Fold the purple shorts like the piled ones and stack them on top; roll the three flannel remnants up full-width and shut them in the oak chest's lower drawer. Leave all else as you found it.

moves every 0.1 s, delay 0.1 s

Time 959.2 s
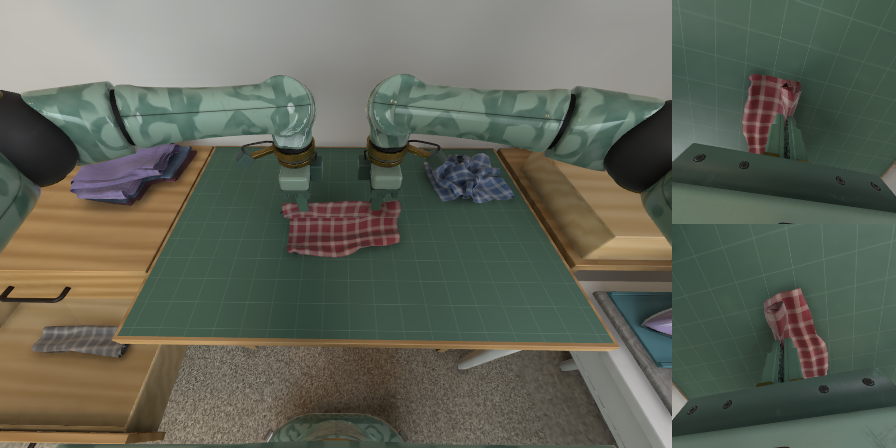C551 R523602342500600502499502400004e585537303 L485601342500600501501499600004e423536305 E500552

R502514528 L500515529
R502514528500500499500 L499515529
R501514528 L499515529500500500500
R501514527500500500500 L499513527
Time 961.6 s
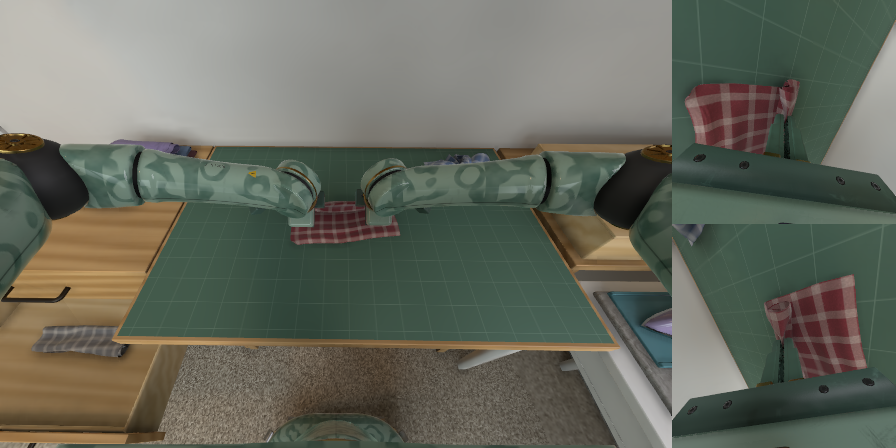C551 R523614355500579561499561421004e590549301 L485614355501579561501439579004e419547303 E500552

R502505494516500499500 L498505493515500501500
R502506493516500500500 L499506493515500500500
R501505493515501500500 L499505493515499500500e502517497
R501503496510501500500 L499504495510499500500
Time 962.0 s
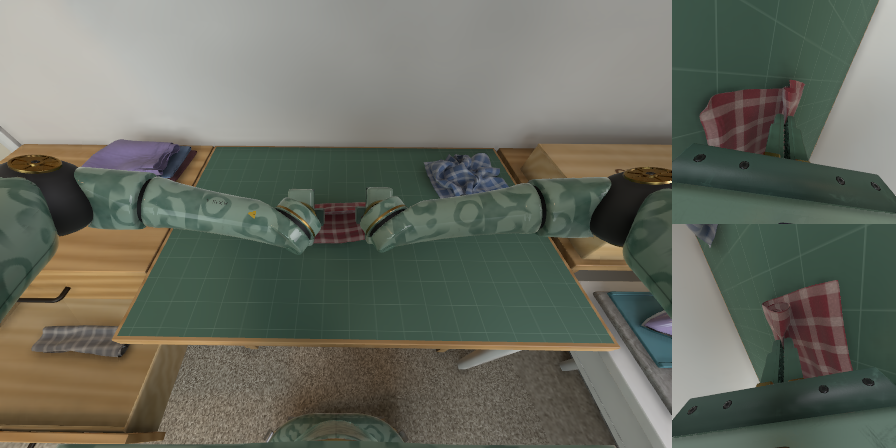C551 R523616352500564577500576436004e591556299 L485615352501565576501424565004e418553302 E500552

hold
L499500500501500500500
hold
hold
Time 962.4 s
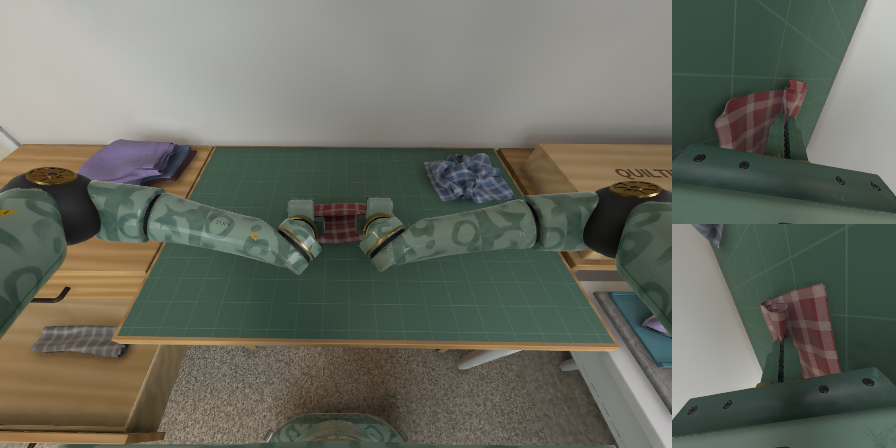C551 R523617351500558582499582442004e591559298 L485616351501557582500418557004e418556301 E500552

R501498501501500499510 L499498501500500501506
R501496502501500499514 L499496503500500501514
R500494503 L499495503
R500495503500500500509 L500496503500500500508
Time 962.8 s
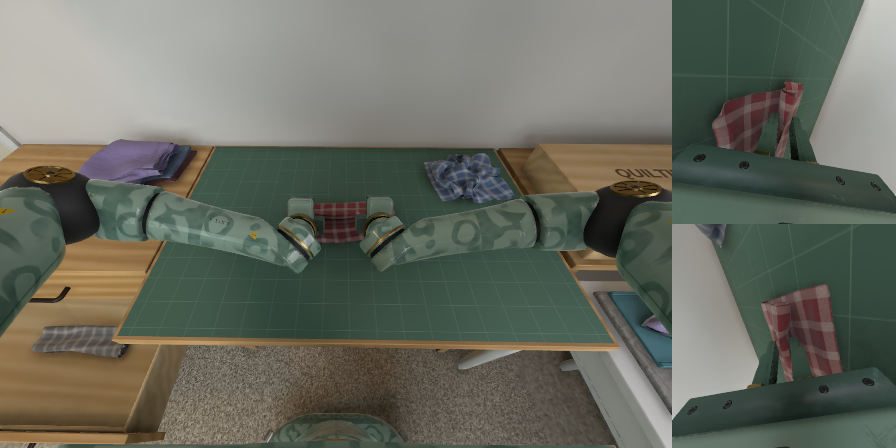C551 R523616351501557582500582443018e591559298 L485615352501557582501418557018e418555301 E500552

R500495502 L500495503
R500495501 L500496501
R500496495499500500500e501495501 L500496496499499500500
R500497489498500500500 L500497489498499500500
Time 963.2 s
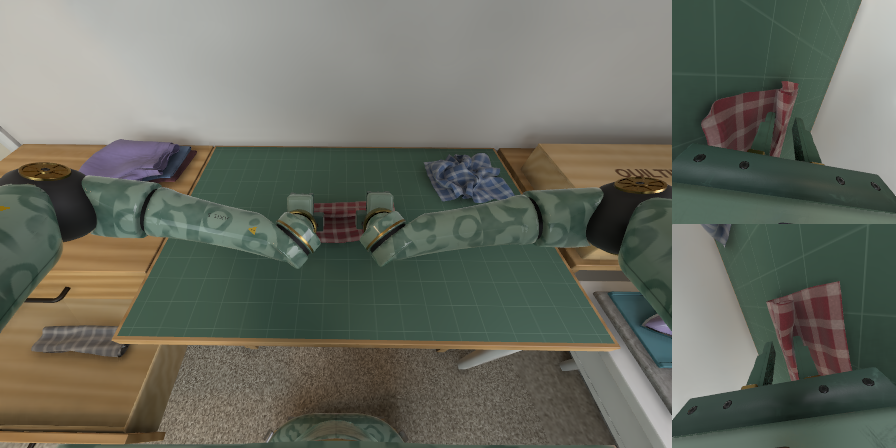C551 R523614353501557582500582443027e591558298 L485614353501557582501418557026e418554302 E500552

R500497486498500500500 L500497485498500500500
R500497486497500500500 L500497486497500500503
R500495490493501500500 L500494490493500500500
R499492494489501500504 L500492494490500500500
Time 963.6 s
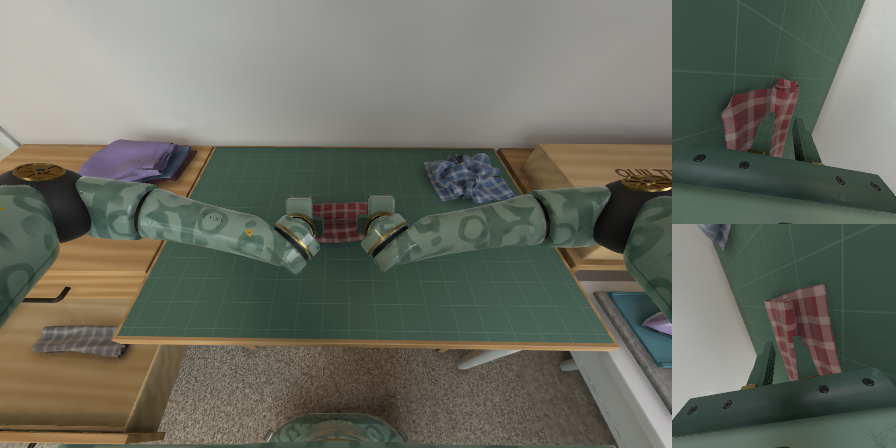C551 R523613348500560580500580440027e592557298 L485613348500560580501420560028e417554301 E500552

R499491496488500501500 L500491495488500500500
R499491495487500501500 L500491496487500500503e498481503
R500491495487500500500 L500491496487500500500
R500491495487500500503 L500491496487500500500
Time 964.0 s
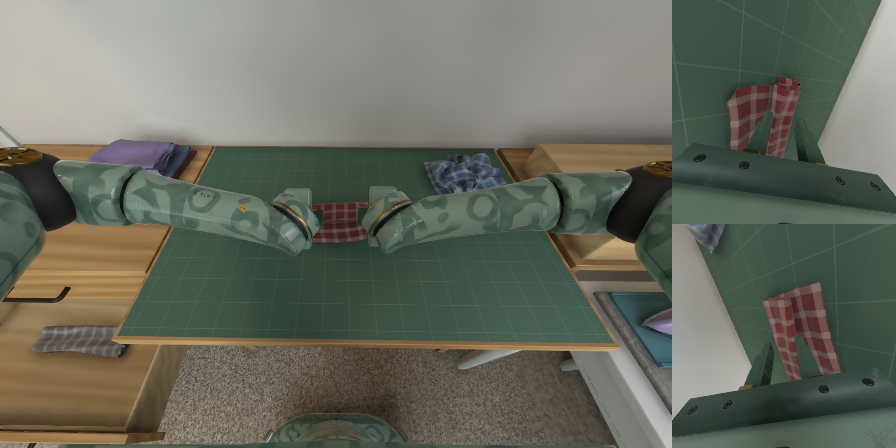C551 R523610345501572569499569428031e593552299 L485610346500572569501431572032e416548302 E500552

R501495494484500500500 L500495493484500500500
R501498493481500500500 L500498491481500500500
R502500492480500501500 L500500490480500500500
R502500492480500501500 L500500490480500500503
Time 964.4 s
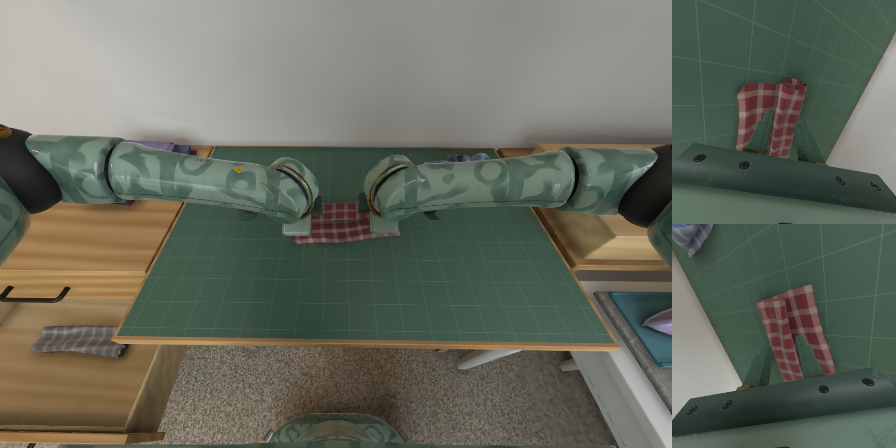C551 R524608343501586551499551414034e593546300 L485607343500586551501449586032e415543303 E500552

R502500492480500500500 L500500490480500500500
R501500491479499500503 L500500490479500500500
R501500491479500500500 L500500490479500500500
R502499492481500501500 L500499490481500501500
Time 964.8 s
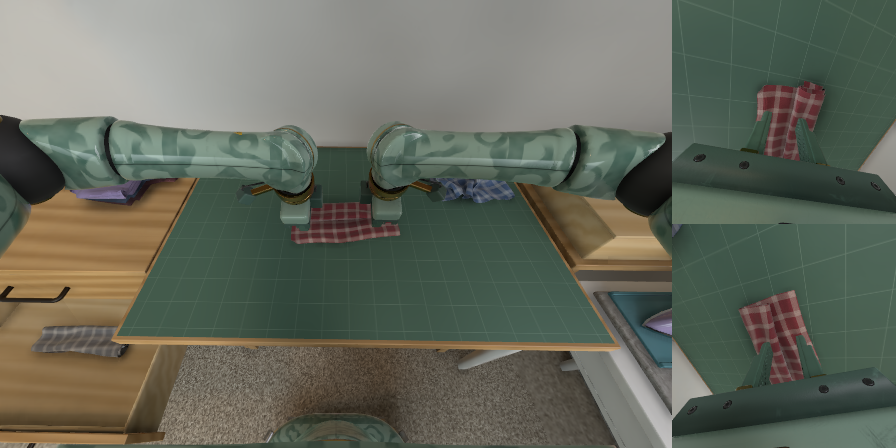C551 R524608340500597524499524403037e591543301 L485608339500597523501476597035e417540303 E500552

R501498495488500501500 L500499493488500501500
R500499497
hold
hold
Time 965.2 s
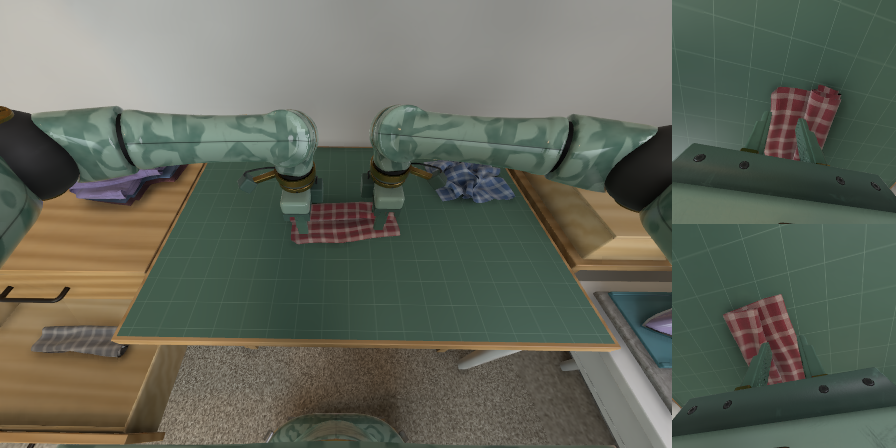C551 R525608338499600505499505400037e589542301 L485608336500600505501495600035e420540304 E500552

R500501506500500499500 L500501506500500500503
R500502512499500499500 L500502512499500500500
R499503515 L500502515
R499503514499500500500 L500502516499500500500
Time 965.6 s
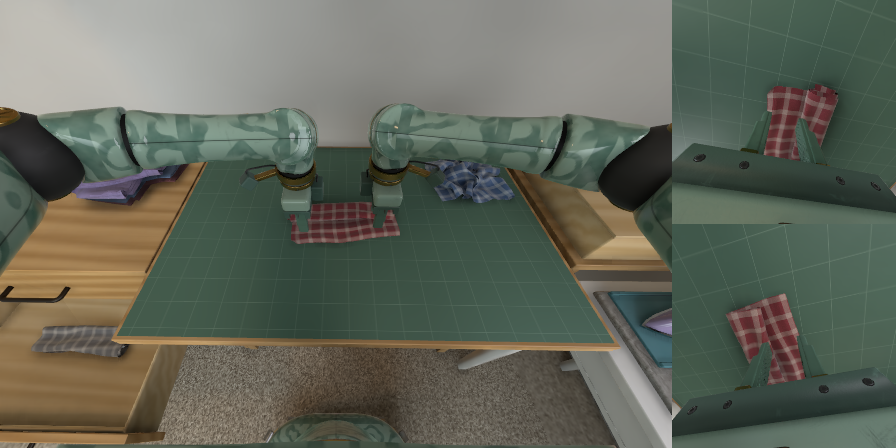C551 R525609340500600505499505400037e587543302 L485608339500600504501496600035e421540305 E500552

R498502514499500500500 L500503515
R499502515 L500503515499500500500
R499502515499500501500 L500502515
R499502515499500501503 L501502515
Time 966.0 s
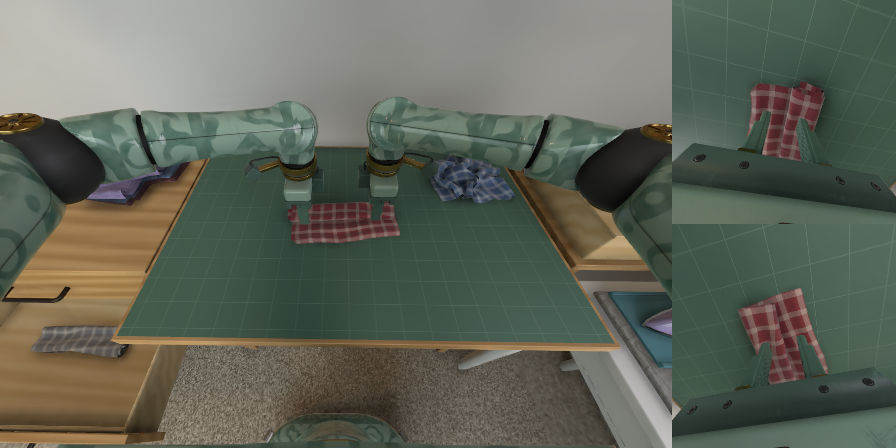C551 R524610346500600503499503400037e583544303 L485610345500600502501498600038e425542305 E500552

R498502514499500500500 L500502516499499500500
R499503514 L500502516
R499503515499500500500 L500502515499500500500
R499503514 L501503514
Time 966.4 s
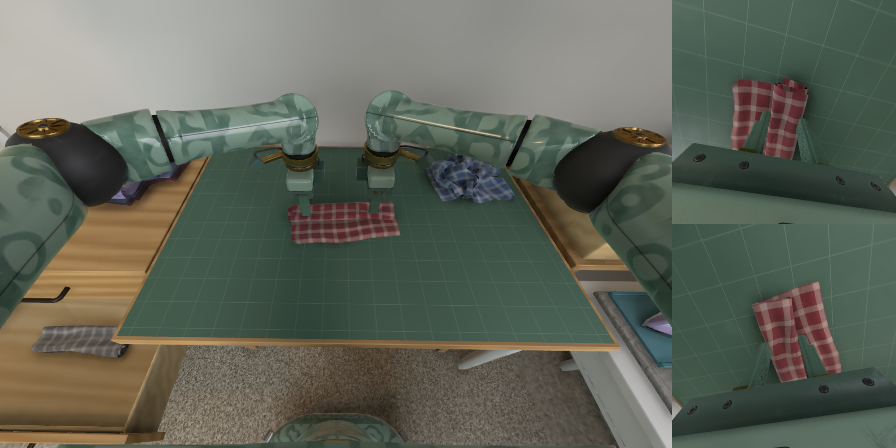C551 R524611353500600501499501400040e578546304 L485611352500600501500499600038e430544306 E500552

R499506508 L500506509
R499510503 L500510503
R500513500 L500513500
R500513499 L500513499
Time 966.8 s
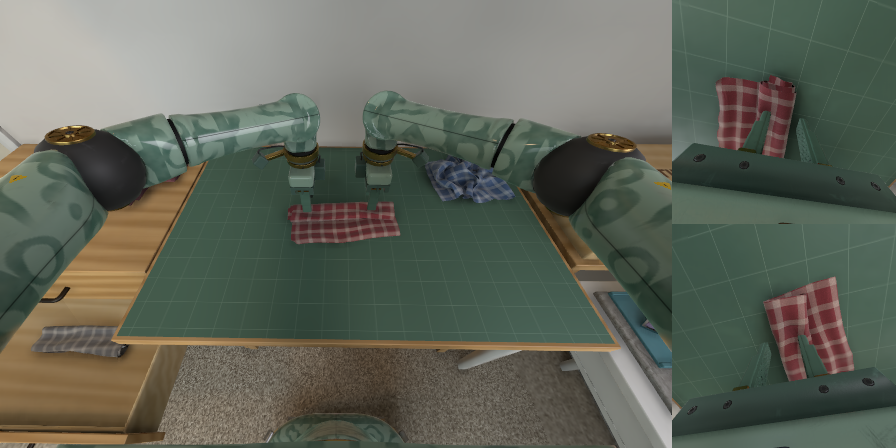C551 R523614357500600500499500400040e574548305 L485614356500600500501500600038e434546306 E500552

R500513499 L500513499
R500512500 L501512499
R500507500 L500507500
hold
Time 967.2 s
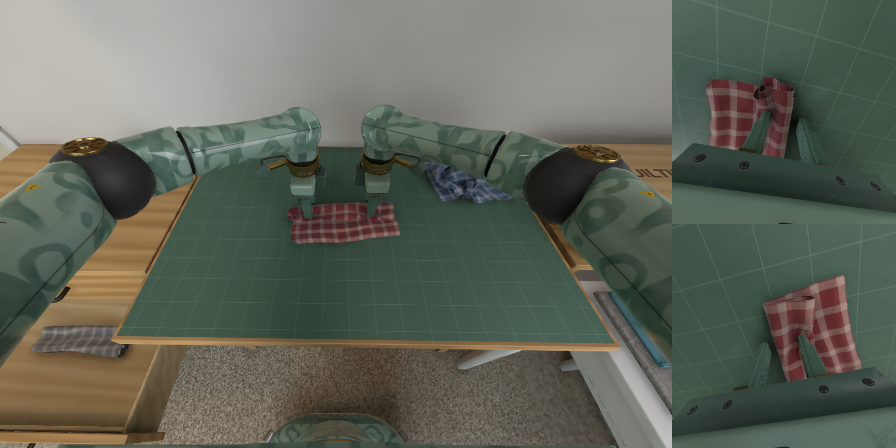C551 R523620357500600500499500400040e573551305 L486619356500600500501500600038e435550306 E500552

R500503500
hold
R500503500500500500491 L500504500500500500492
Re500497500
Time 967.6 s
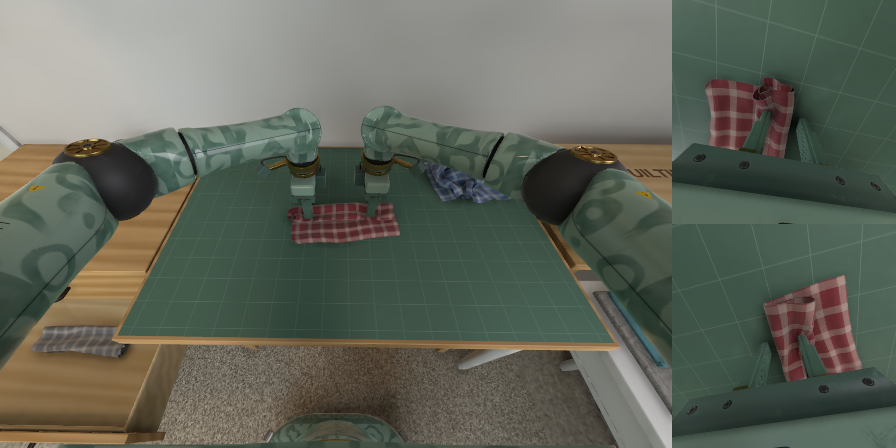C551 R523620357500600500499500400038e572552305 L485619356500600500501500600038e435550306 E500552

R501503500501500500490 L499504500501500500490
hold
R501503501500500500490 L499504501501500500490
hold
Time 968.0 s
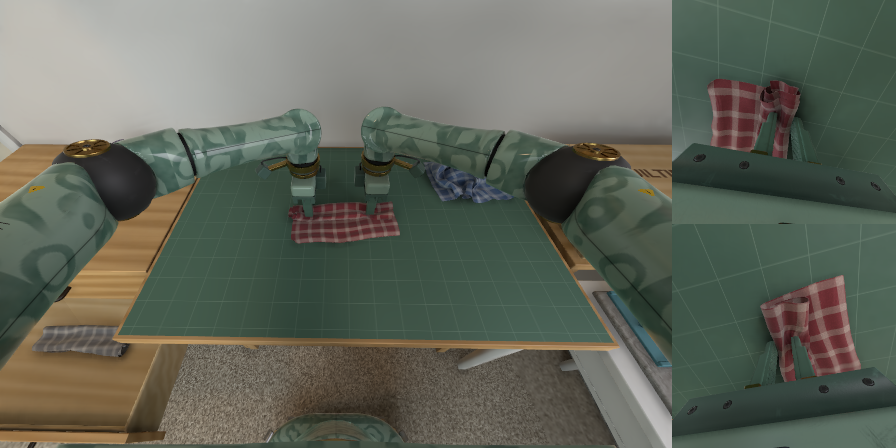C551 R523620357499600500499500400014e573551305 L486619356500600500501500600013e435550306 E500552

R501504501500500499493 L499504501500500501494
R501503501501500499493 L499504501500500501494
L500504501500500500500
R501505501500500500500
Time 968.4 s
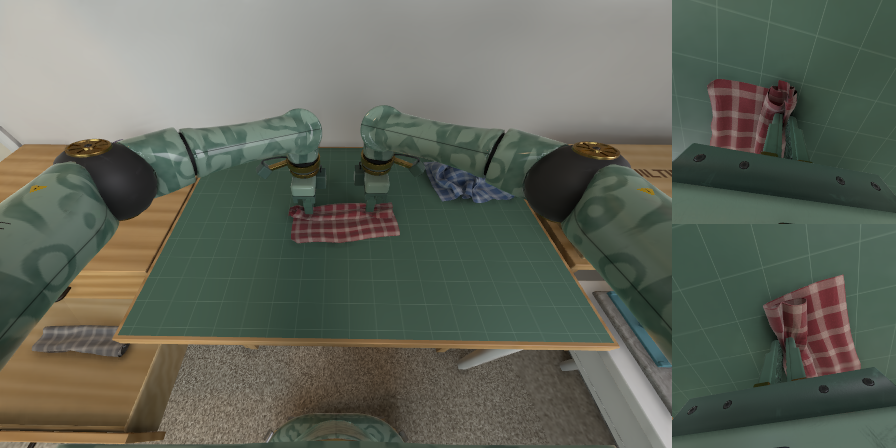C551 R523619357500600500499500400008e572550305 L485619356499600500501500600007e435550306 E500552

hold
hold
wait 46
R501499500506500499500 L499499500506500500500
R502493499512500499500 L499493499511500500500
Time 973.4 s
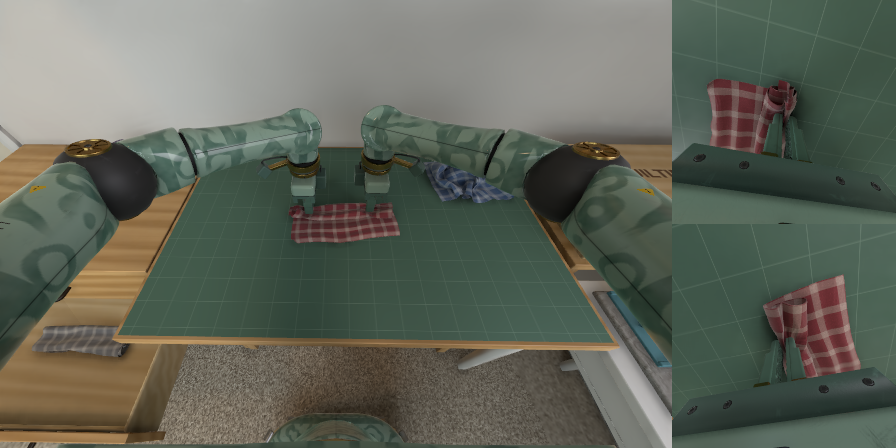C551 R523619357500600500499500400008e572550305 L486619356500600500501500600007e435550306 E500552

R501489498515500500500 L499489497514500500500
R501486498515500500500 L499487496515500500500
R501488497516500500500 L499489496516500499490
R501491496517500500490 L499492496517500499500e483491497
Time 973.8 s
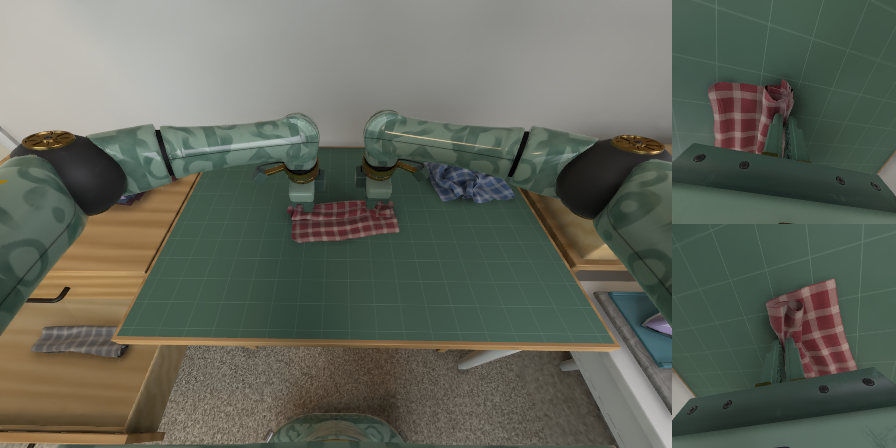C551 R524615356500598519499519402006e581547304 L485615355499598519501481598006e426547305 E500552

R501493495517500500500 L499494495517500500500
R501493495517501499500 L500493495517500500500
R501493495518501499500 L499493495517500500500
R501493495518500499500 L499494495517500500500
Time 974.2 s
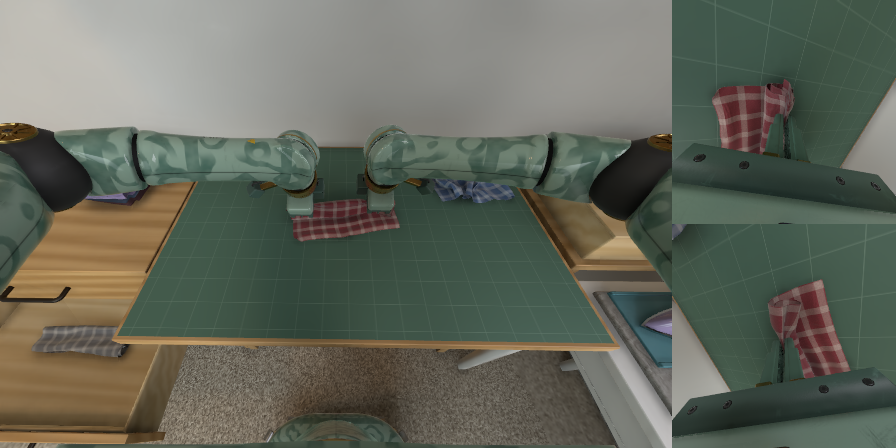C551 R524612355500591542499542409005e588546302 L485612354500591542501458591005e420544304 E500552

R501496492517500500500 L499497492517500500500
R501500489517500500500 L499500489517500501500
R501502487517500499500 L499501488517500501500
R501502486516500499500 L499502487516499500500
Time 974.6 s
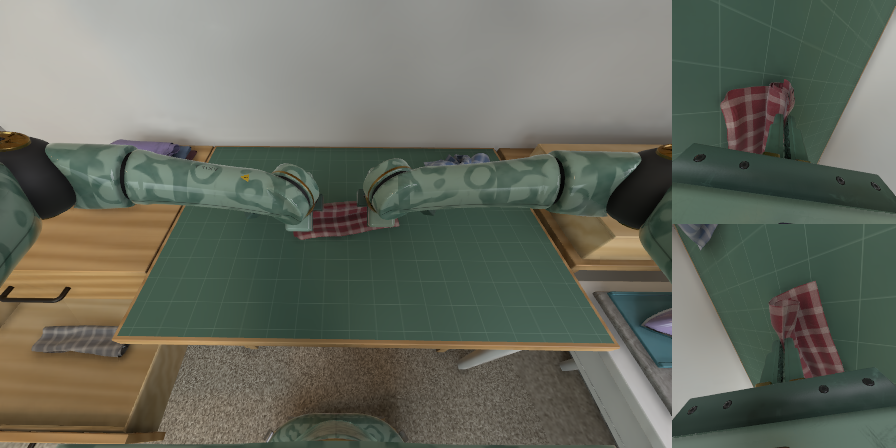C551 R524610351500577563499563423005e592549300 L485610351501577563501437577004e417546303 E500552

R500503487513501500500 L499503487513499500500
R500505487510501500500 L499505487510500500500
R500506488508500499500 L500506488508500500500
R501507488507500499500 L500507488506500500500e503510499
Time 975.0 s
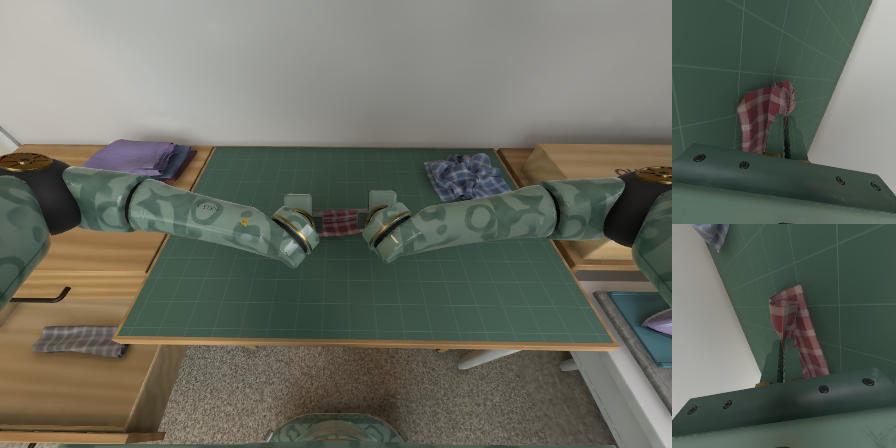C551 R523612346500564577499577436005e593555298 L485611346501564577500423564004e416552302 E500552

R501508489505500500500 L500507490504500501500
R501508491e498506499 L499507492503500501500
R501508493501500499500 L499506493
R500507493501500499500 L499506493
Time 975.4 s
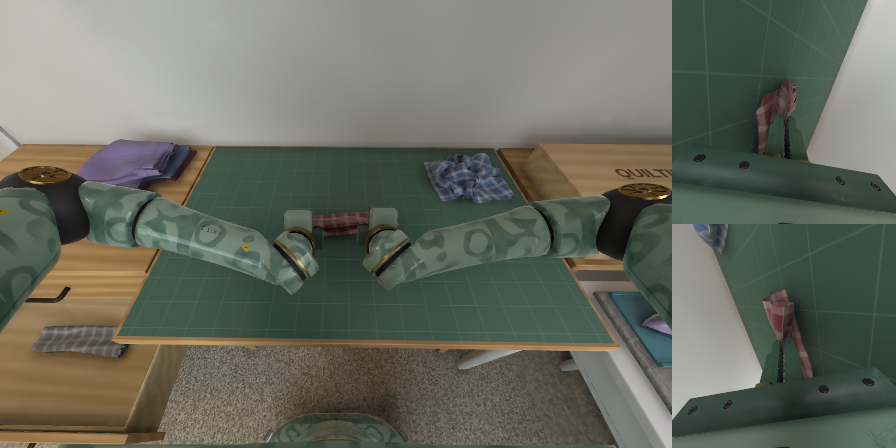C551 R523615341500558581499581442005e593559297 L485614341501558581501419558004e417556301 E500552

hold
L500502498
hold
L499500500
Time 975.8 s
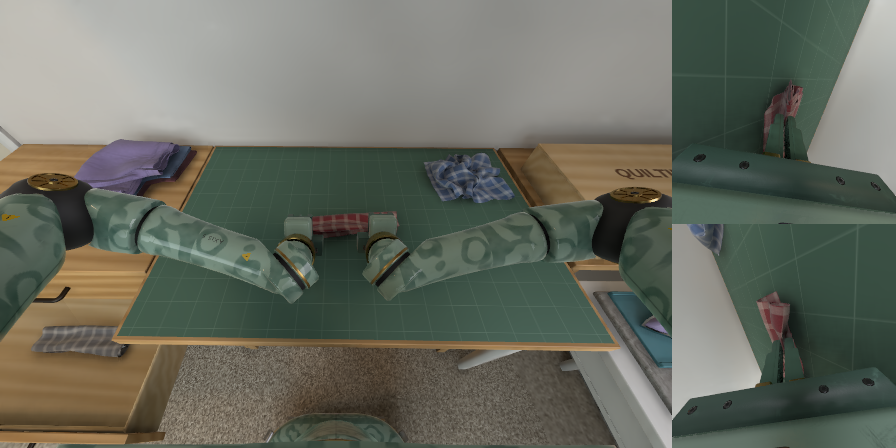C551 R523616340500557582500582443005e592560297 L485616340501558582501418558004e417558301 E500552

hold
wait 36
R501500502
R501500506
R501500508
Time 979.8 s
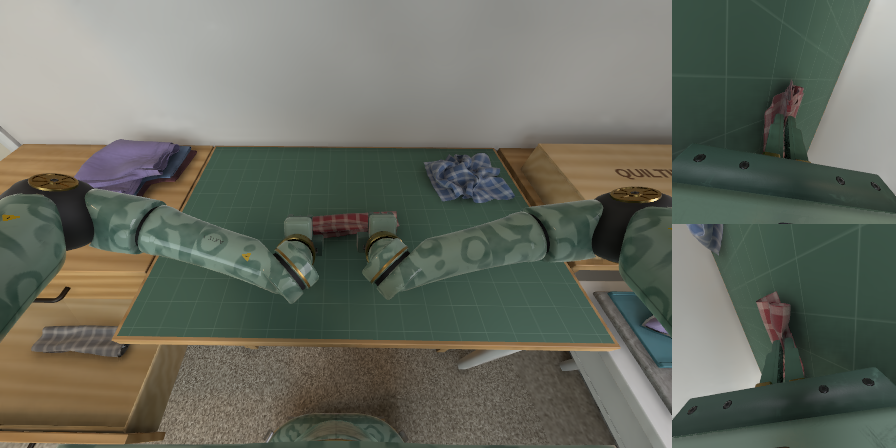C551 R523617340500558582500582442005e592560297 L485616340501558582501418558004e417558301 E500552

R500499507 L499500500
R500499504
L499500500
R501500501
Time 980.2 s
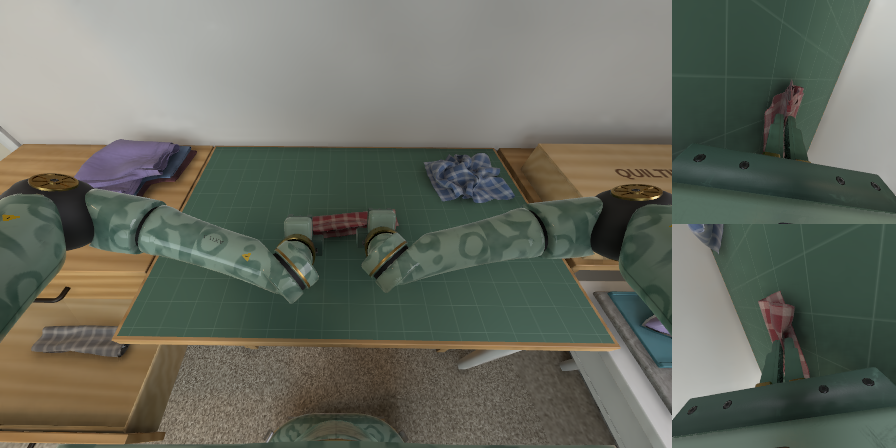C551 R523616342500558582500582442005e592560297 L485616340501558582501418558004e417558301 E500552

hold
R501499501501501500510 L499499500501500500510
R501498501501501500505 L499498501501500500505
R500496502500500500503 L500497501500499500504
R500495503 L500496503
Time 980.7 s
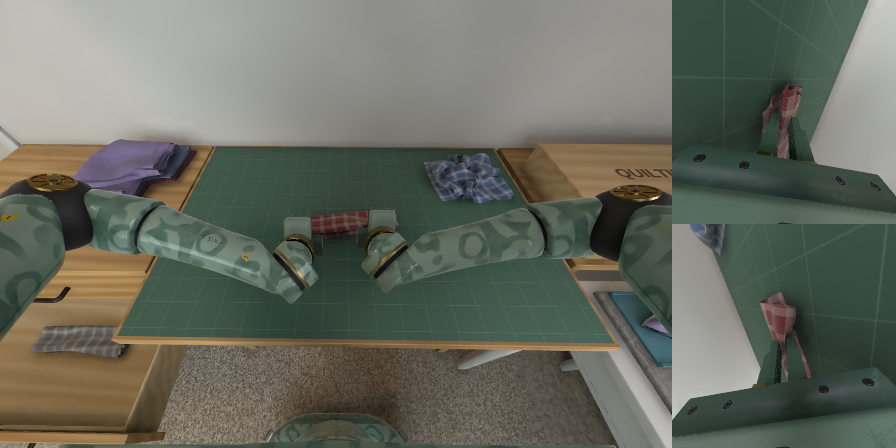C551 R524616343501557582499582443009e592560297 L485616340501557582501418557010e417558300 E500552

R500495503500500500509 L500496503499500500509
R500495502 L500495503
R499495501 L500496501
R500496496499500500500 L500496496
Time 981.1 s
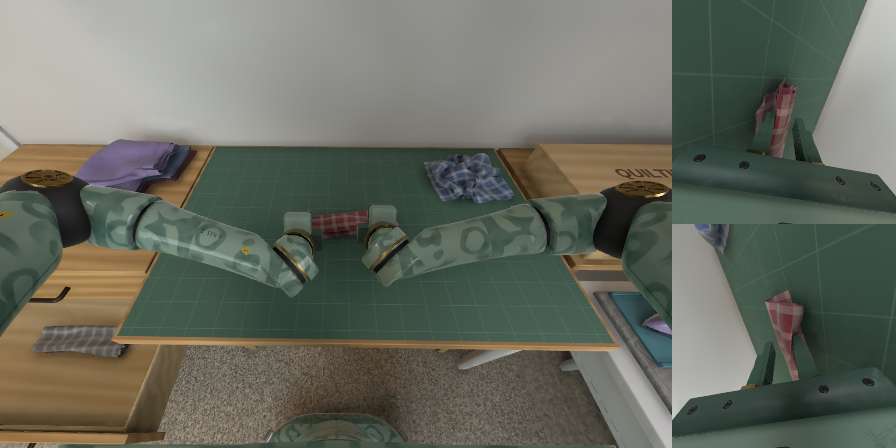C551 R524614344501557582499582443027e592559297 L485614341500558582500418558027e417556301 E500552

R500497489498500500500 L500496489499500500500
R500497485498500500500 L500497485498500500500
R500497486497500500500 L500497486497500500500
R500495490494500500500e501491502 L500495490493500500500e499491502
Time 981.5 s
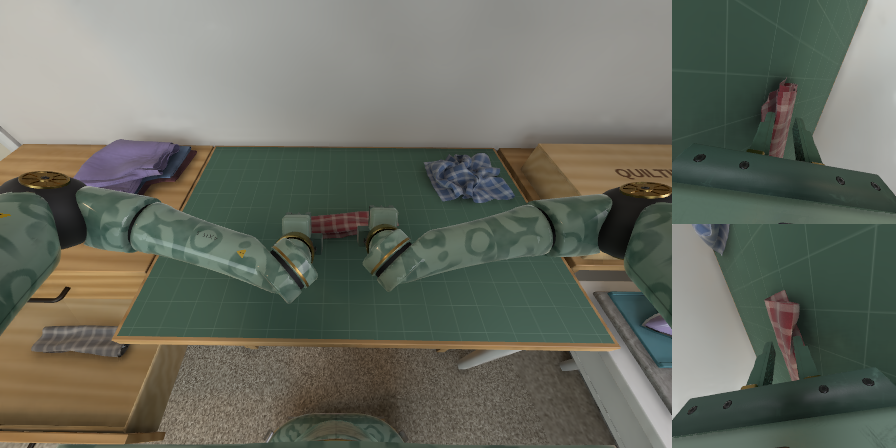C551 R524613340500559580499580441027e593559297 L485613337501559581500419559027e416557300 E500552

R500493494490500500504 L500493494489500500504
R500492496487500500500 L500491495487500500500
R499491496487500500506 L500491495487500501500
R499491495487500500500 L500491496488500501500
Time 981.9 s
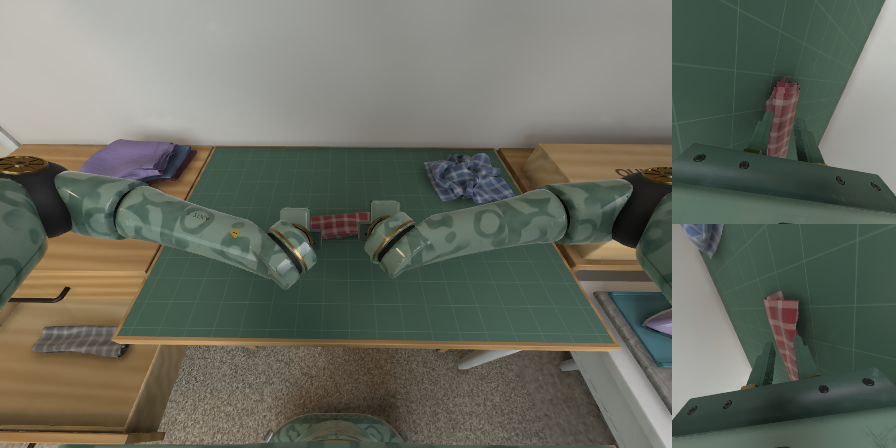C551 R524610337501571571499571429027e594554298 L485610334501571570501430571031e415552301 E500552

R500492496486500500507 L500492497487500500503
R500494503484500500500 L500494503484500500500
R500497509482500500500 L500497509481500500500
R499498512480500501500 L500499513480500500500
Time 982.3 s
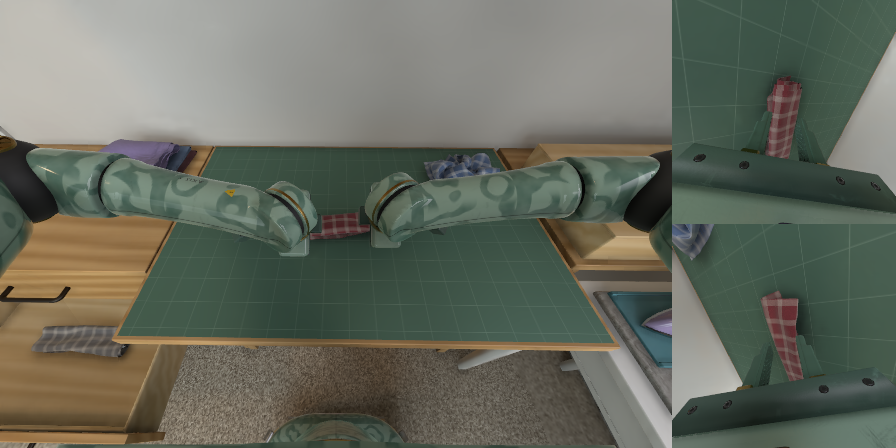C551 R524608338501584554500554416034e594548299 L485607335500584554501446584034e414546302 E500552

R499497513479500501503 L500498513480500500503
R499497512480500501500 L500497513480499500500
R500497511480500500500 L500497512480499500500
R500497512480500500500 L500497512480500500500
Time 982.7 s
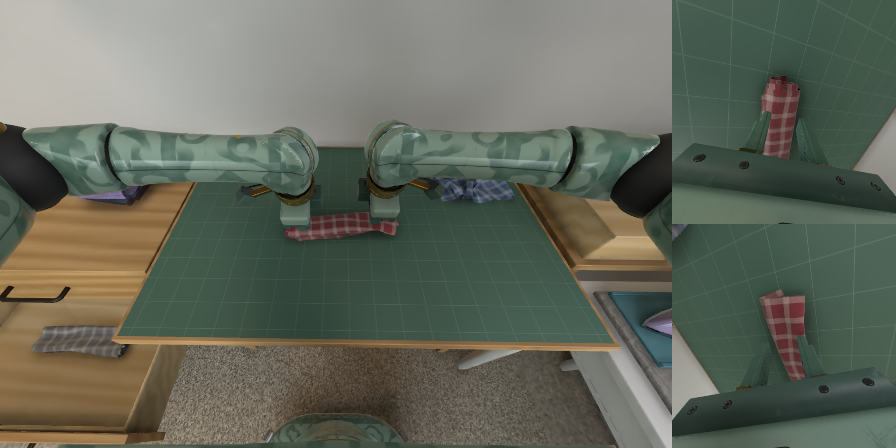C551 R523607343500596527499527404037e591544301 L485607340500596527501473596037e416543303 E500552

R500497511481500501500 L500496511482500500500
R499498506488500501500 L500497507488500500500
hold
R500499499
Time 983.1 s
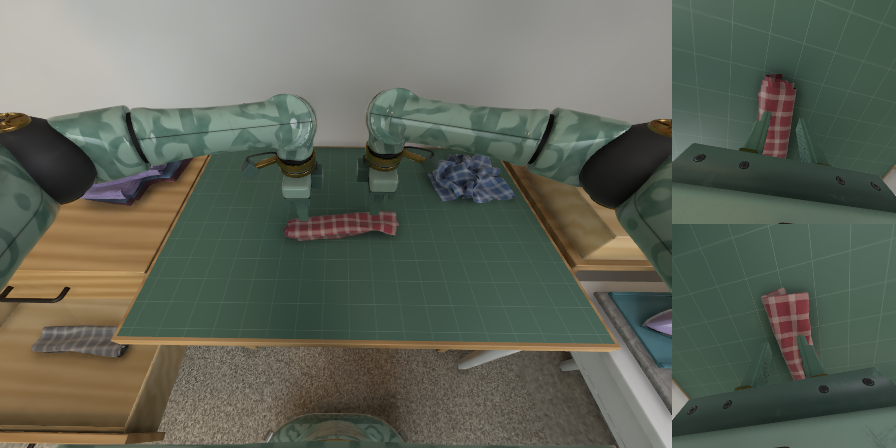C551 R523606346500600505499505400037e584543303 L485606344500600505501495600037e423542304 E500552

hold
R500500499 L500500499
R499504495499500500500 L501504494499500500500
R498507490498500500503 L501507489498500500503
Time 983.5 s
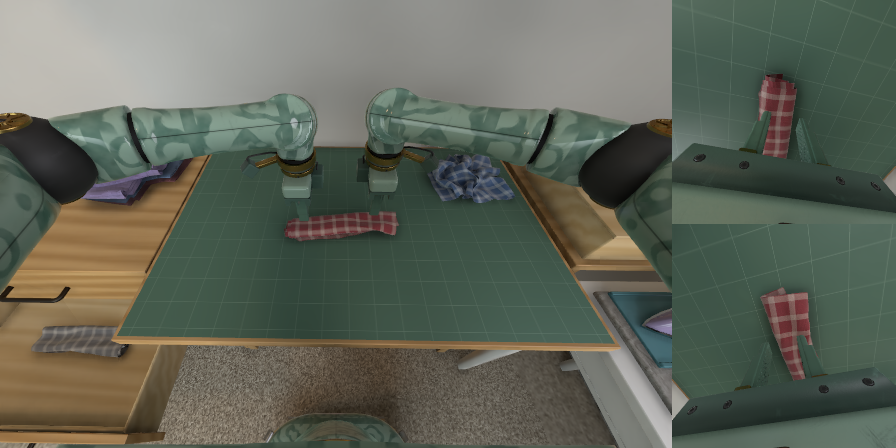C551 R523606346500600505499505400037e584543303 L485606343500600505501495600037e423542305 E500552

R497508488498500500500 L501509486498500500500
R497508488498500500500 L502508486498500500500
R497509489497500500500 L502508486498500500500
R497509489 L502509488498500500500
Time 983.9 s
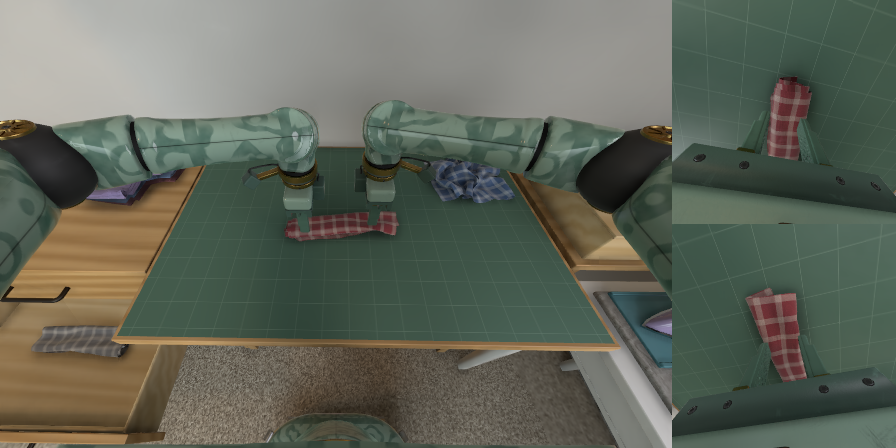C551 R522610342500600502499502400040e584545303 L486610338500600502501498600040e422543304 E500552

R498510493 L501511492498500500500
R499512497 L501512496
R500513499 L500513499
R500513500 L500513500
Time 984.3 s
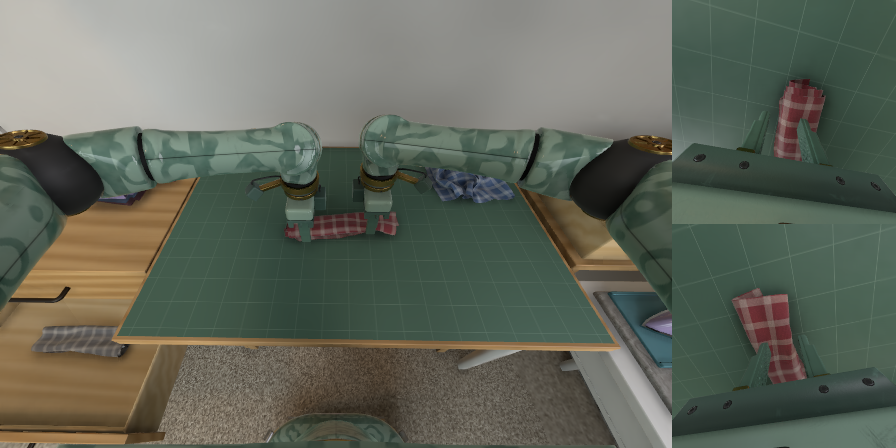C551 R521615339500600501499501400040e584547303 L486615335500600500501500600040e422546304 E500552

R500513500 L500513500
R500512499 L500512499
R500508499 L500507499
L499505499
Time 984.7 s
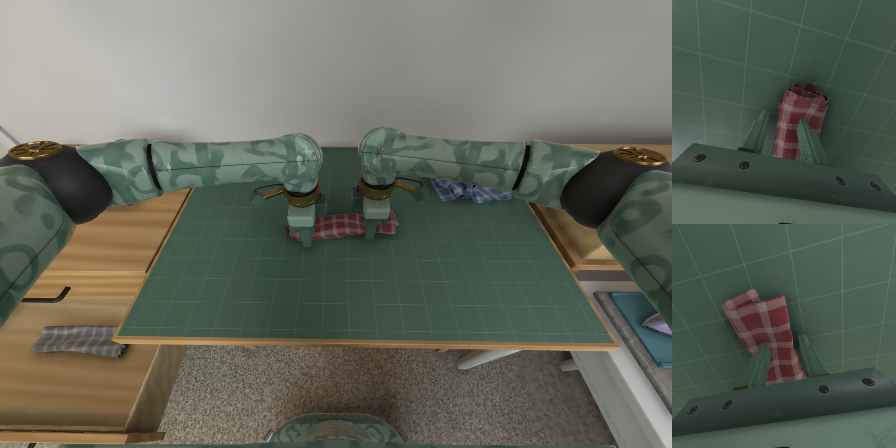C551 R521620340500600501499501400040e583551303 L486619336500600500501500600040e423549304 E500552

hold
hold
R500504500498500500491 L499505499499500500491
hold
R500503498499500499497
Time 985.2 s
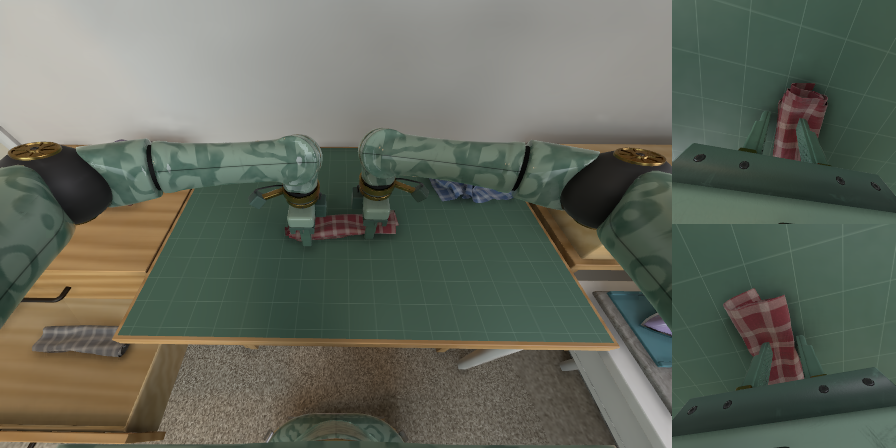C551 R521620340499600501499501400031e583551303 L486619336500600501501499600031e423549304 E500552

R500504498499500499490
hold
R500504498499500500509
hold
